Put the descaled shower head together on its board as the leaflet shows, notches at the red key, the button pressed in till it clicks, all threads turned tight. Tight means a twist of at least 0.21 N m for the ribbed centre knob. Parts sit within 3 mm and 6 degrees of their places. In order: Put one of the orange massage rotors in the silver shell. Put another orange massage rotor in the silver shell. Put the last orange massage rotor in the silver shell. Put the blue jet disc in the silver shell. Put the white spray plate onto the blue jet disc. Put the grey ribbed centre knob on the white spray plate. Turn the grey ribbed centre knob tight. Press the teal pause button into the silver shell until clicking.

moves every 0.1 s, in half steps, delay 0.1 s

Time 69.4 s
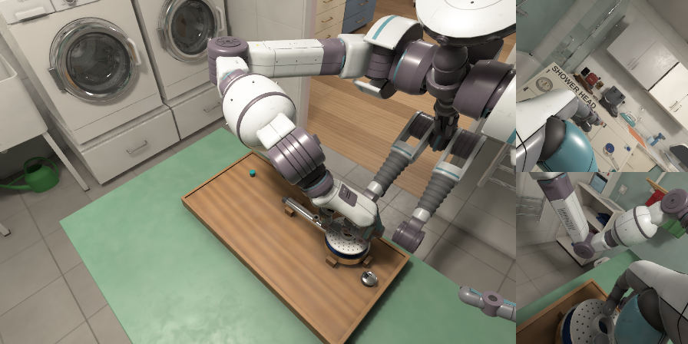C546 R543655346505600497589495455015t524533633i526581636m509555579e475604459 L563608276406519527529508595119t521513652i530370654m506370654e669701322

R504504501m500499504
R507506504m500499504
R507508504t501501500
R504510501t501502500i500499500
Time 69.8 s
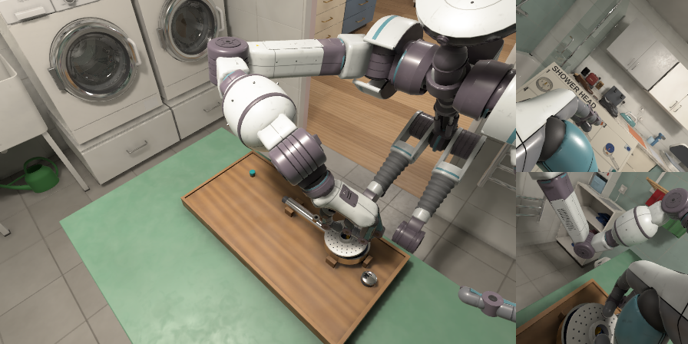C546 R544656346505600498589495454015t523532632i526579635m509554583e475604459 L563608275406519527529508595119t521513652i530370654m506370654e669701322

R500512500t500502501i500498501m500500509
Rt500504501i500496501
R500504500t500504501i501496500
Rt500504501i501495500
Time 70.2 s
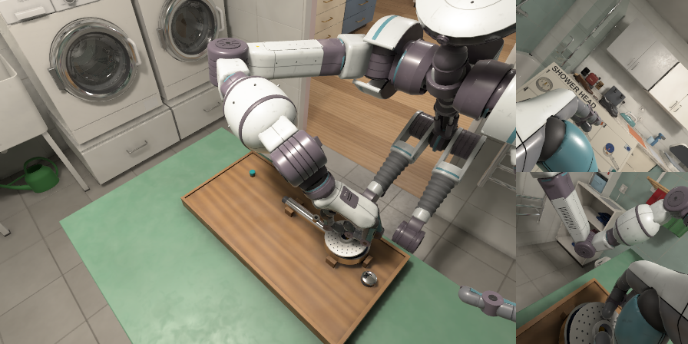C546 R544657347505600498589495454010t524535632i526576636m509554591e475605460 L563608276406519527529508595119t521513652i530370654m506370654e669701322

R500500500i500500499
Rt500503501
Rt500503500
Rt500499500
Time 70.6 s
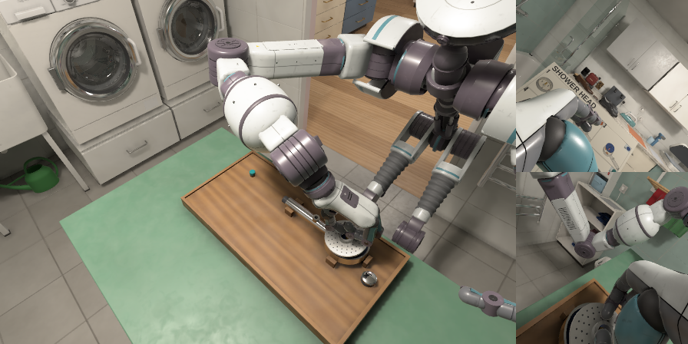C546 R544657347505600498589495454006t524539633i527576635m509554593e475605459 L563608276406519527529508595119t521513652i530370654m506370654e669701322

Rt500500499i500497499m500500498
Rt500501499m500500497
Rt500499500i500499500
R500496500t500494502i499507501m500499500
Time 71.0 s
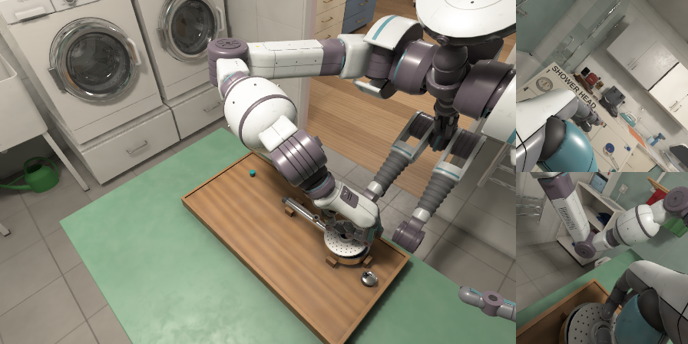C546 R544657347505600498589495454004t524540632i527574634m509554591e475605460 L563608276406519527529508595119t521513652i530370654m506370654e669701322

R498496499499500498500t500490502i498513501m500500502
R494496498498500493500t500491500i498513500
R492500498499500489500t500493500
R492500498500500487500m500500501
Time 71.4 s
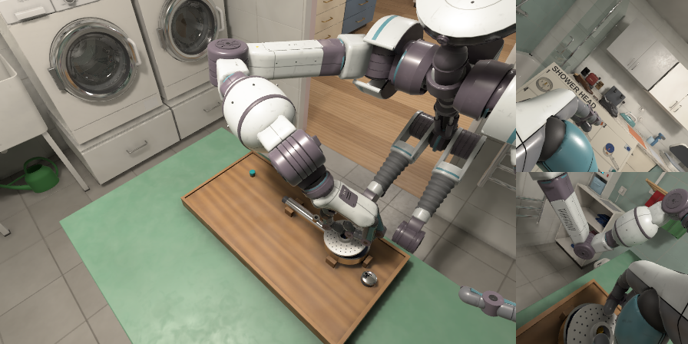C546 R544656346507600497589493455018t524531634i525586635m509554592e474606460 L563608276406519527529508595119t521513652i530370654m506370654e669701322

R492502500498500487500
R492500500497500489500
R494502500499500491500
R498504499
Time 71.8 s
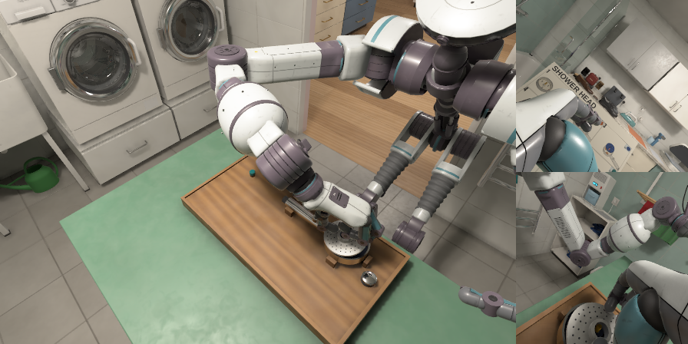C546 R542656346515599496588484455024t524527634i525589635m509554593e474611462 L563608276406519527529508595119t521513652i530370654m506370654e669701322

R502508499
R502508499
R502508501
R500508500
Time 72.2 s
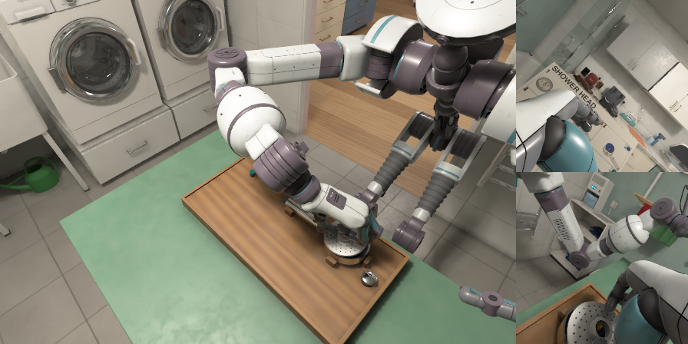C546 R542657346517598496587483455024t524527634i525589635m509554593e473613462 L563608276406519527529508595119t521513652i530370654m506370654e669701322

hold
hold
hold
R500500500
R499502502
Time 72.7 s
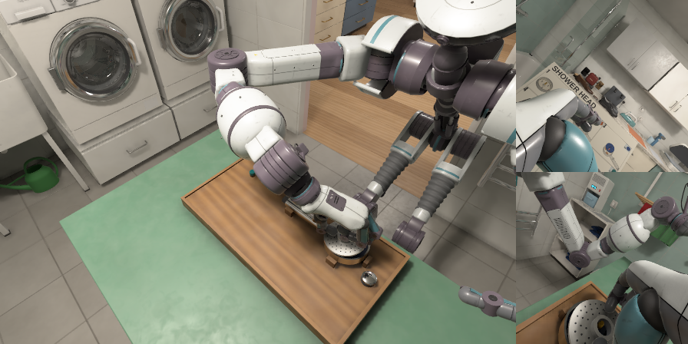C546 R542658346517598496587483455024t524527634i525589635m509554593e473614462 L563608276406519527529508595119t521513652i530370654m506370654e669701322

R498504501t500503499i500498500
Rt500506499i501495500
Rt500505500
Ri501495500
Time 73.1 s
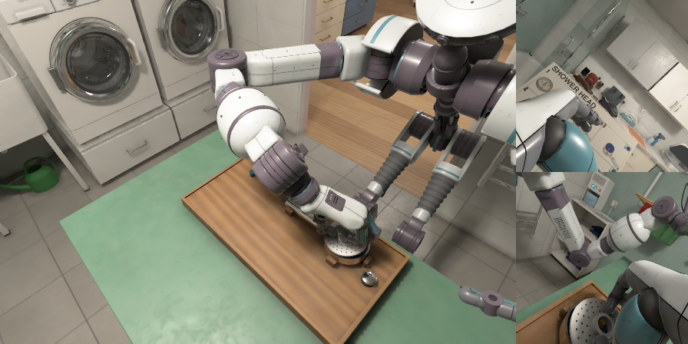C546 R542659346517598496587483455018t524531633i525585635m509554593e473614463 L563608276406519527529508595119t521513652i530370654m506370654e669701322

Rt500498500i499500500
Rt500498499i500499499m500500499
R500502500t500501499i500497499m500500496
hold
R500502500t500503499i500496499m500500496
R500504500t501503500i501495499m500500496
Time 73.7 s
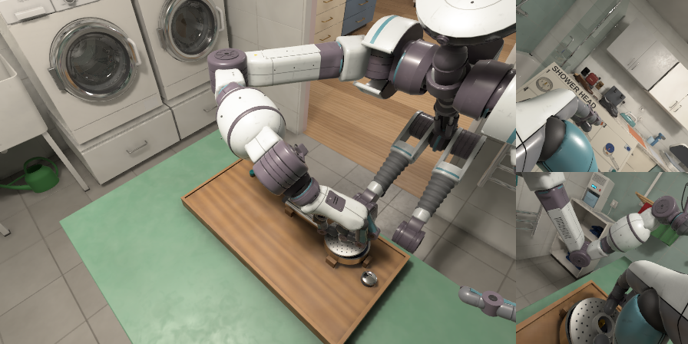C546 R542659346517598496587483455016t524532632i526583635m509554590e473614463 L563608276406519527529508595119t521513652i530370654m506370654e669701322

Rm500500496
Rt500503500m500500496
Rm500500496
Rm500500496
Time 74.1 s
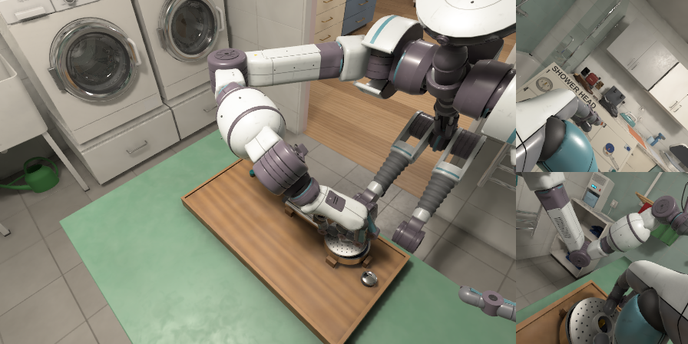C546 R542659346517598496587483455015t524533633i526582635m509554585e473614463 L563608276406519527529508595119t521513652i530370654m506370654e669701322

hold
Rm500501497
hold
R500502500
hold
